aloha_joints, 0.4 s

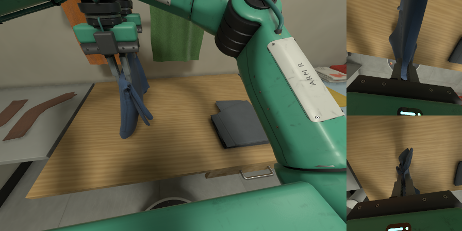R joints 118 -3 -94 52 116 -103 56, 640 79 1091, 0 0 -100, 0 -100 0, 7. L joints 122 29 -83 106 -56 103 -98, 442 79 1092, -1 0 -100, 0 -100 0, 13. Torso joints 460. Base. Head -9 46. Camera 135 -9 1252, 69 -11 -72, -15 -99 0
[2.133, 0.514, -1.457, 1.851, -0.974, 1.792, -1.703, 0.12, 2.067, -0.045, -1.639, 0.904, 2.019, -1.799, 0.982, 0.06, 0.460, 0.000, 0.000, 0.000, -0.151, 0.799]

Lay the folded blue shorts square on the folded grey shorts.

[2.132, 0.515, -1.457, 1.850, -0.973, 1.793, -1.704, 0.08, 2.067, -0.047, -1.639, 0.902, 2.018, -1.799, 0.982, 0.05, 0.460, -0.017, -0.109, 0.002, -0.151, 0.800]
